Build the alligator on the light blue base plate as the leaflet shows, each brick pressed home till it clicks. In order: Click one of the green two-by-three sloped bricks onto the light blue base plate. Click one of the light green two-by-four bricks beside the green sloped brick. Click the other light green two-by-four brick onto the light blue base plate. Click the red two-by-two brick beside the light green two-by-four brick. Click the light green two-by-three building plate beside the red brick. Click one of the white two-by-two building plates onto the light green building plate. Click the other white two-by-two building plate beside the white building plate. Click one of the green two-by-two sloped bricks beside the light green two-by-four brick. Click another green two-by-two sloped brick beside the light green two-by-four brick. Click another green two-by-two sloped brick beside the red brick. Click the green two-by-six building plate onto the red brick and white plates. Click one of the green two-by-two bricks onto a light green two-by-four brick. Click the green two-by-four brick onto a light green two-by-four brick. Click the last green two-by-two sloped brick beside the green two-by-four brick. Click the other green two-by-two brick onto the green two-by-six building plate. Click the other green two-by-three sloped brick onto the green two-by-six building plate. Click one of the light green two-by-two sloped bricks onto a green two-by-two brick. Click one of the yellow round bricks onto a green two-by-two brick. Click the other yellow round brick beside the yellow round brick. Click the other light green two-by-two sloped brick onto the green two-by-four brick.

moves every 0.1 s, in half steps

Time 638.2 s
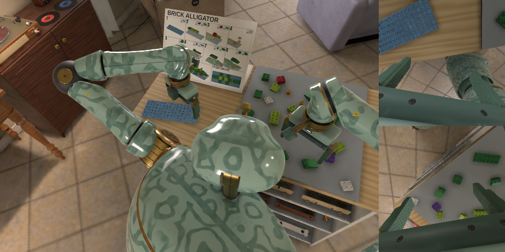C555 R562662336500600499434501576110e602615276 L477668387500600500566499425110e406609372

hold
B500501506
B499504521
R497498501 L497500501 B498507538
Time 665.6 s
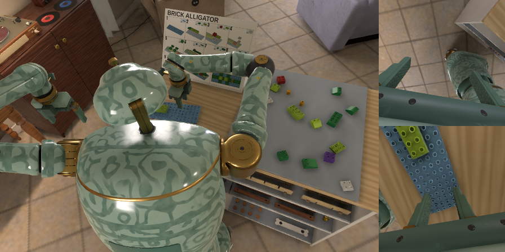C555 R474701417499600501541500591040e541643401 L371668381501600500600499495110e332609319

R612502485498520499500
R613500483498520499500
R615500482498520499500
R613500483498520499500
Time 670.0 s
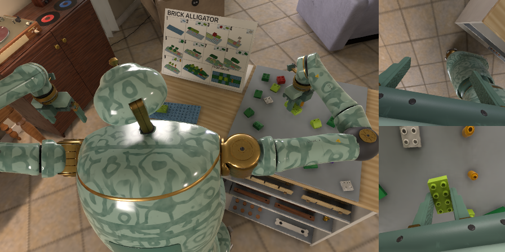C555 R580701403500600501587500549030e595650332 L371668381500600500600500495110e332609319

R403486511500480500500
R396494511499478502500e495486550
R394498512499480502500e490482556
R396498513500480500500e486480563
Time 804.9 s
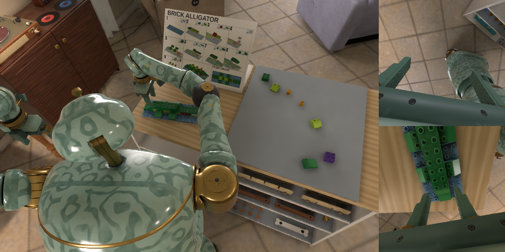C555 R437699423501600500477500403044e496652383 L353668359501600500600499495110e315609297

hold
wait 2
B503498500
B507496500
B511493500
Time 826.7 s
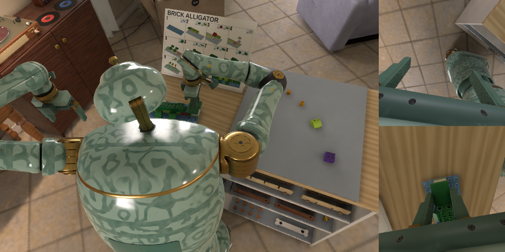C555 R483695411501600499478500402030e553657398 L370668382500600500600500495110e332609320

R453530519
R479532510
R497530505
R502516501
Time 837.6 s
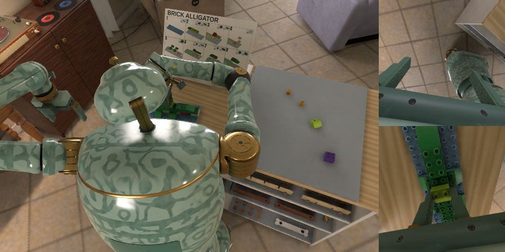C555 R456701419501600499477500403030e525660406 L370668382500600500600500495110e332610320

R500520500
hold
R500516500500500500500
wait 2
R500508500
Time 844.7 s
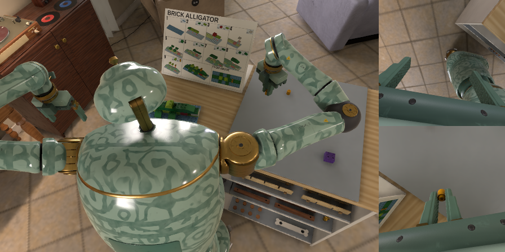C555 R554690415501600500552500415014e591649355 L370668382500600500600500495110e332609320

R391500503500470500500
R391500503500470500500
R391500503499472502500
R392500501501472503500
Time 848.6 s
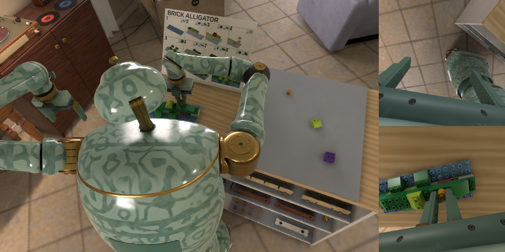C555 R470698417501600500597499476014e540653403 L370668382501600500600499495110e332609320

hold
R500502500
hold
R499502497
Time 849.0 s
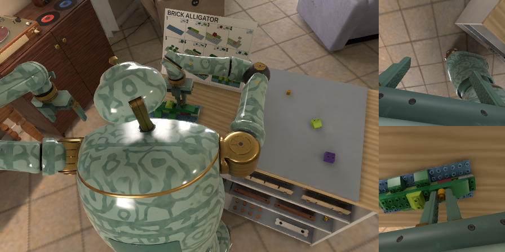C555 R470699417501600500597499477014e540653403 L370668382500600500600500495110e332609320

hold
R500502500
R500502500
R500504500
R500508500
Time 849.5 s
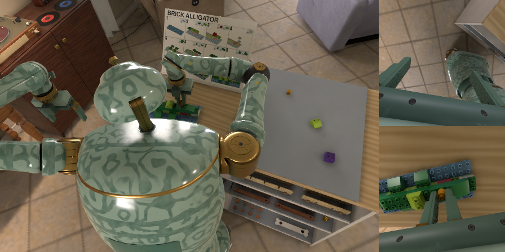C555 R470699417501600500597499476014e540653403 L370668382501600500600499495110e332609320

R500512500
hold
hold
R500506500
R500502500500500500510
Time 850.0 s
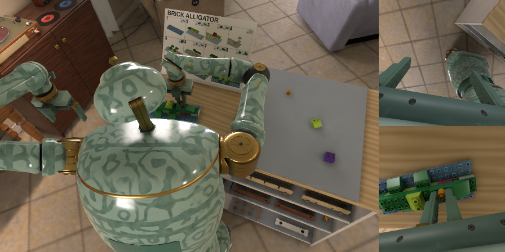C555 R470700417501600500597499476014e540653403 L370668382501600500600499495110e332609320

hold
hold
hold
hold
hold
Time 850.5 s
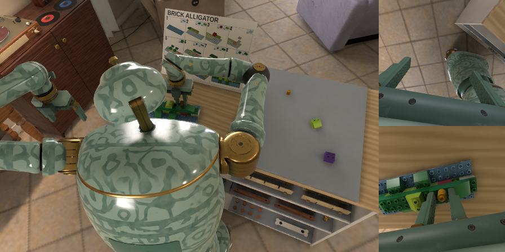C555 R470700417501600500597499476024e540653403 L370668382501600500600499495110e332609320

R503478499
R510458500
R539456503
R573468507
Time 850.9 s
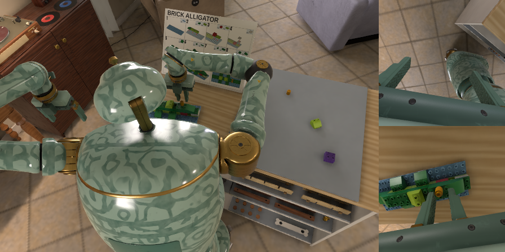C555 R474693418501600500597499476024e543649402 L370668382501600500600499495110e332609320

R595480510
R602490510
R604496511
R606498512500498500504
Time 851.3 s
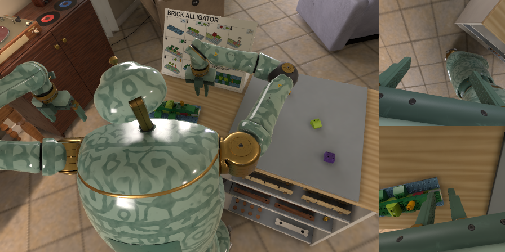C555 R495691420500600500597500476024e561647393 L370668382501600500600499495110e332609320

R607500510
R607500510
R606500512
R607498513
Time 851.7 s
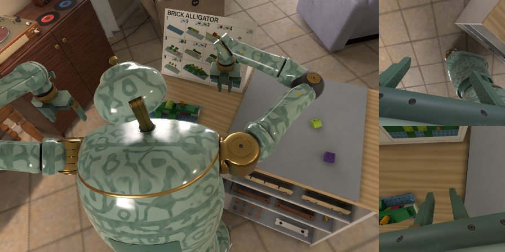C555 R518691422499600500597501477028e576646380 L370668382501600500600499495110e332609320

R606498512
R607498510
R606500512
R606500512
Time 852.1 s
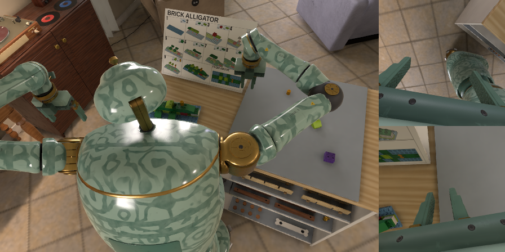C555 R542691425499600500597501477028e584646368 L370668382501600500600499495110e332609320

R606498512
R606498512
R607502510
R604506511
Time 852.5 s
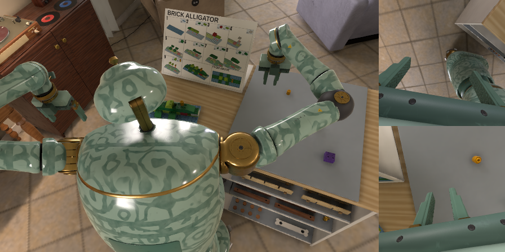C555 R565691428499600500597501477028e588646360 L370668382501600500600499495110e332609320

R597516511
R585528510
R563540507
R540546506
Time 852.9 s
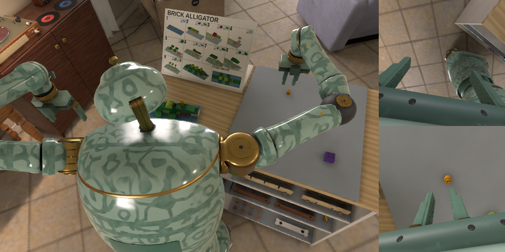C555 R583697429499600500597501477028e589648358 L370668382501600500600499495110e332609320

R519542504
R506532502
R500518500
hold
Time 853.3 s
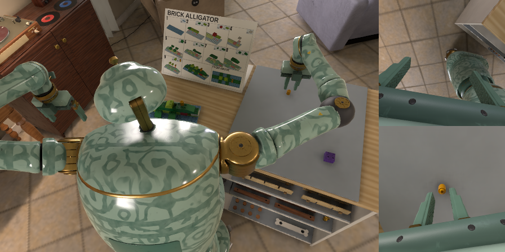C555 R586704430500600500597500477028e589650358 L370668382501600500600499495110e332609320

hold
hold
R501516498
R501532498
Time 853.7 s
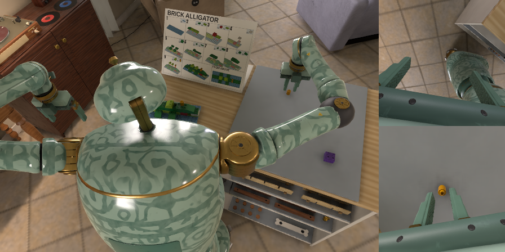C555 R586707430500600500597500477028e589651358 L370668382500600500600500495110e332609320

R500530500
R498520499
hold
hold
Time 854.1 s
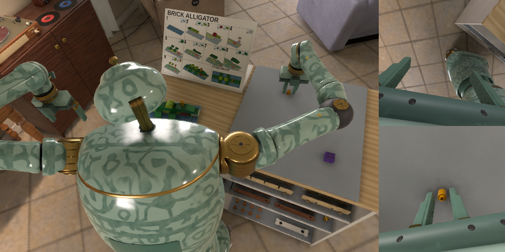C555 R586711430500600500597500477028e589652358 L370668382500600500600500495110e332609320

hold
R500500500500500500472
hold
hold
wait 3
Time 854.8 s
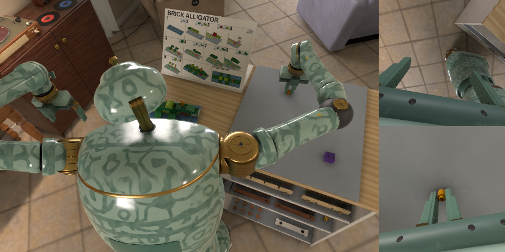C555 R586711430500600500597500477014e589652358 L370668382500600500600500495110e332609320

R498474499
R497448498
R482426495
R464418492
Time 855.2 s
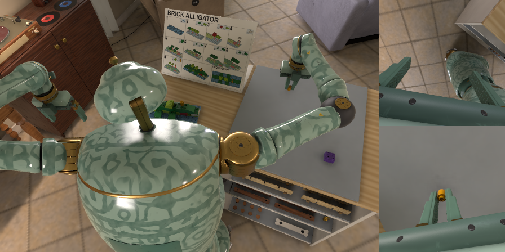C555 R584701430500600500597500477014e589649358 L370668382500600500600500495110e332609320

R436428487
R411446485
R398466483
R390484483
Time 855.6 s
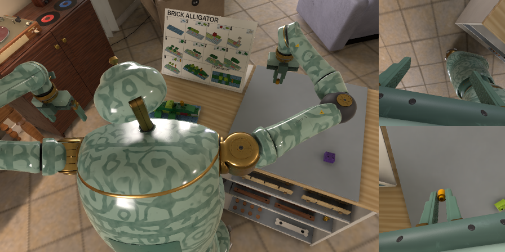C555 R567689427500600500597500477014e589646359 L370668382500600500600500495110e332609320

R389496482
R386500482e483496535
R387502481e480496540
R387500481
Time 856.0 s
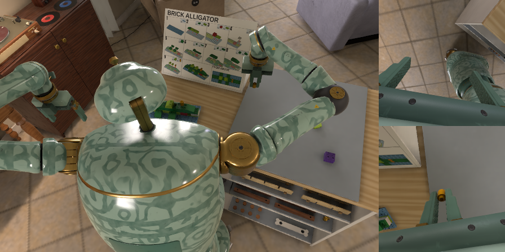C555 R543688423501600500597499477014e585645366 L370668382500600500600500495110e332610320

R387500481
R386500482
R386500482
R387500481499502502500
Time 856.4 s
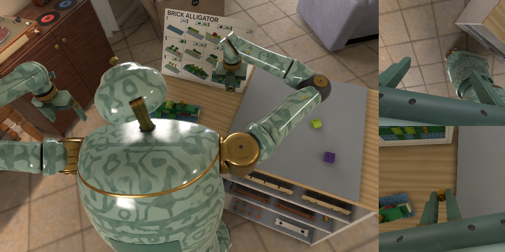C555 R518688420501600500597499477014e576645379 L370668382500600500600500495110e332610320

R387502481
R387500481
R386500482
R389502482
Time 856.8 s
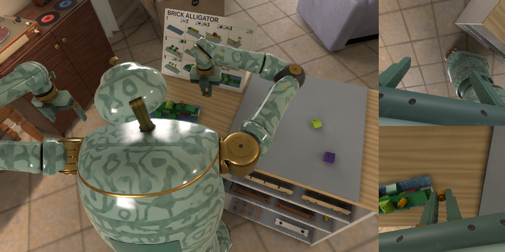C555 R494688416501600500597499476014e561646393 L370668382500600500600500495110e332610320

R392506481499500502500
R398510483
R415518485
R439528490
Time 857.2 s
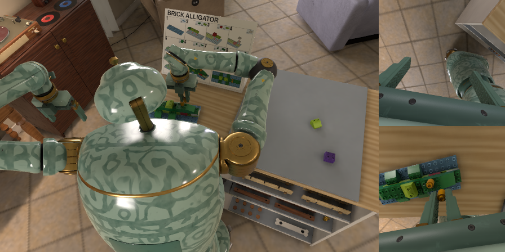C555 R473691412501600499597499476014e543648403 L370668382500600500600500495110e332610320

R467534495
R489530498
R498518499500500500500
hold
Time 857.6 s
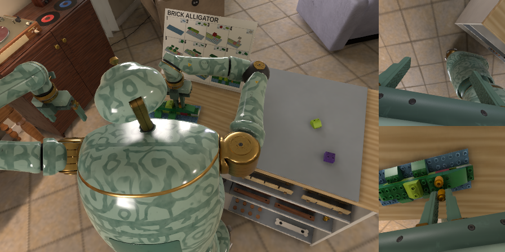C555 R469697412501600499597499476014e539652404 L370668382500600500600500495110e332610320

hold
hold
R502504504
R503510509
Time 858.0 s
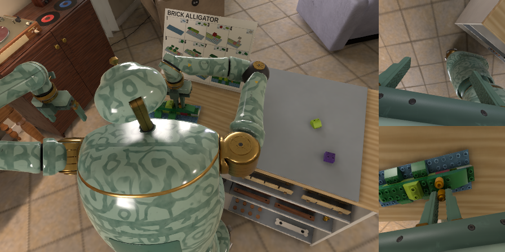C555 R469698412501600499597499476014e539652404 L370668382501600500600499495110e332610320

R503510507
R501504503
R500500500
R499500497
R498502499
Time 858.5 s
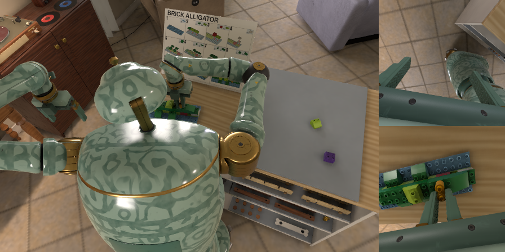C555 R469699413501600499597499476014e539653404 L370668382501600500600499495110e332610320

hold
R500502500
R501504498
R501506498
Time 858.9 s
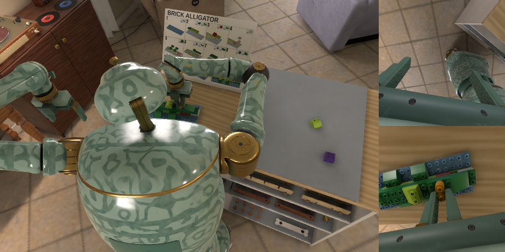C555 R469699413501600499597499476014e539653404 L370668382501600500600500495110e332610320

R501510498
hold
hold
R503510499
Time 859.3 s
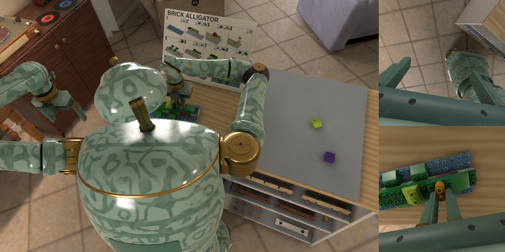C555 R469700413501600500597499476014e539653404 L370668382501600500600499495110e332610320

R503512499
R502514501
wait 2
R503508499
R503504499500500500510
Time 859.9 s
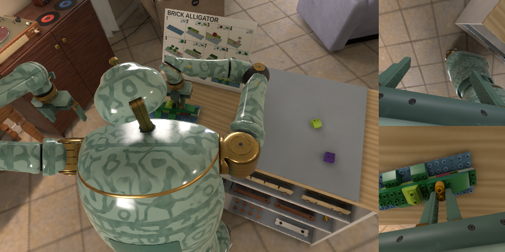C555 R469700413501600500597499476014e540653404 L370668382501600500600499495110e332610320

R503502499
hold
R498498499
hold
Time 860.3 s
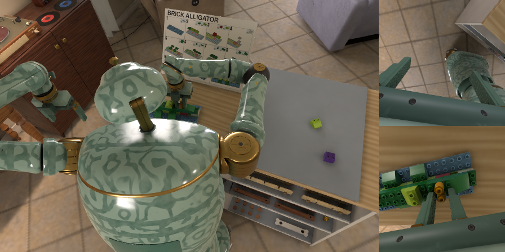C555 R469700413501600500597499476024e540654404 L370668382501600500600499495110e332610320

hold
hold
R501476498
R509454497500498500500
R543452491500494500500
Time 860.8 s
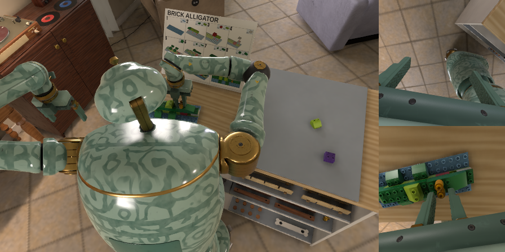C555 R470696413501600500597499477024e540650404 L370668382501600500600499495110e332610320

R577466483500492500500
R600480479500490500500
R607490479500488500500
R610496478499488497500
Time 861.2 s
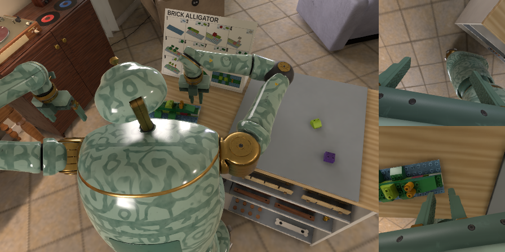C555 R489691409500600500599500484024e559647395 L370668382501600500600499495110e332610320

R612500478499488497520
R612500478498488499500
R612500478498488499500
R614500476499488497500
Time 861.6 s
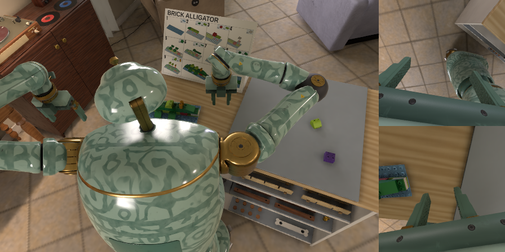C555 R513690405500600500600500493044e579646376 L370668382501600500600499495110e332610320

R611500477501488498500
R612500478500488500500
R612500478498488499500
R612500478499488497500
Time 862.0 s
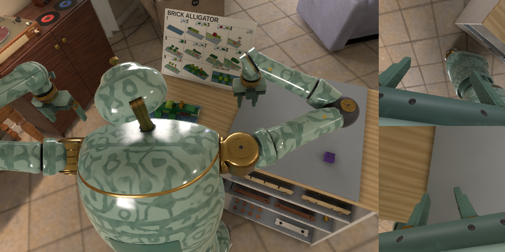C555 R537690400499600500600501502044e591647353 L370668382501600500600499495110e332610320

R614500476499488497500
R611500477499488497500
R611500477499488497500
R614500476499488497500
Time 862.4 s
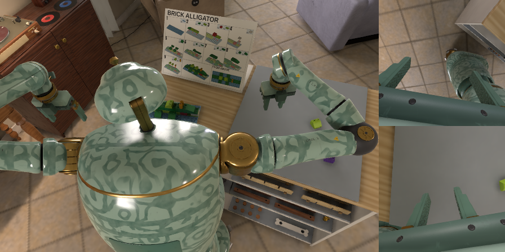C555 R561690395500600500599500511044e595650333 L370668382501600500600499495110e332610320

R614500476498488499500
R612500478500488500500
R612504478501488498500
R605516478499488497500
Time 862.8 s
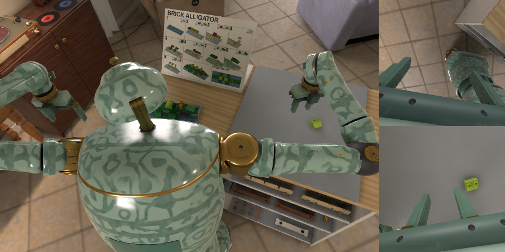C555 R585691390499600500598501521044e595652320 L370668382501600500600499495110e332610320

R596530481499490497500
R572544487499492497500
R547550491499494497500
R523546494
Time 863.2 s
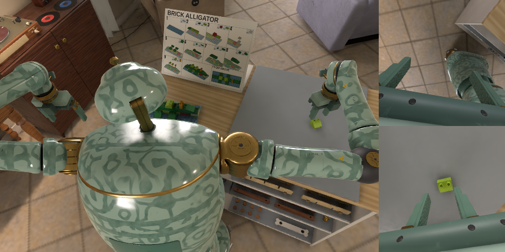C555 R601699387499600500596501527044e594652316 L370668382501600500600499495110e332610320

R509536497501498498500e501510496
R503518499
hold
hold
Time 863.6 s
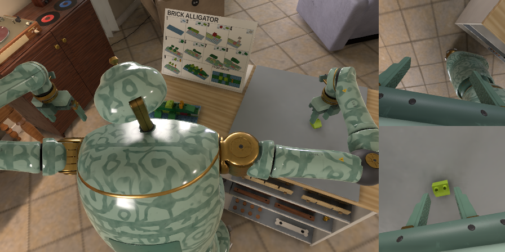C555 R602704387500600500596500528044e594653315 L370668382500600500600500495110e332609320

hold
R499518497
R499532497500502500500
R499530497
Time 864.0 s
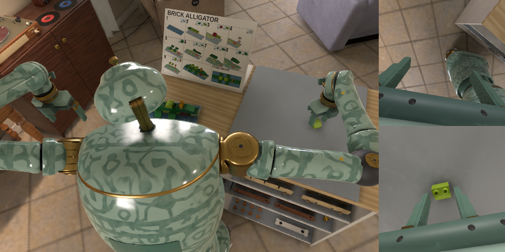C555 R602709387500600500596500527044e594653315 L370668382500600500600500495110e332609320

R501520498
hold
hold
hold
R498500499500500500460
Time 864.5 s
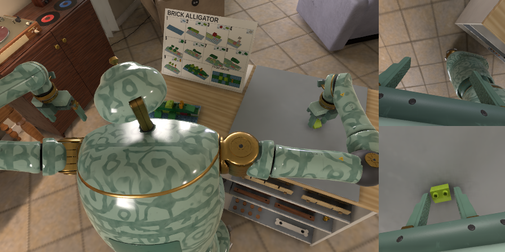C555 R602711387500600500596500527044e594653315 L370668382500600500600500495110e332609320

R498500499500500500460
R500498500500500500468
R500498500
hold
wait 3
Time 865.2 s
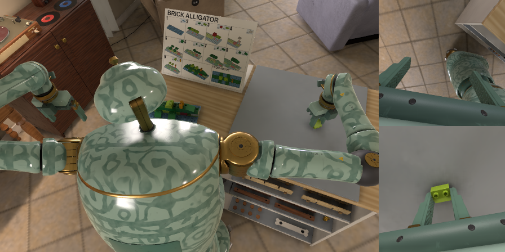C555 R602711387500600500596500527030e594653315 L370668382500600500600500495110e332609320

R498476499
R496450499500504500500
R483428503500516500500
R465416508500526500500
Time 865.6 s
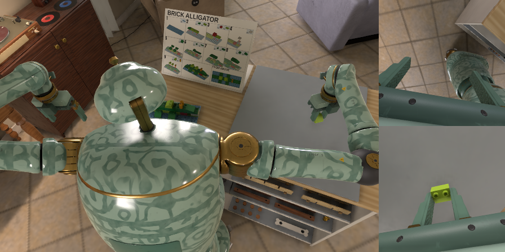C555 R600699387500600500598500519030e594652315 L370668382500600500600500495110e332609320

R439426511500534500500
R415444517499538502500
R400468521499538502500
R395486522499538502500
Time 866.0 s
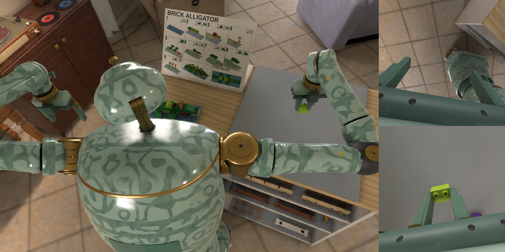C555 R581689391501600500600499491030e595651321 L370668382500600500600500495110e332609320

R392494523501540503500
R392498523502538501500
R391500524502538501500
R391500524501538503500e494488579
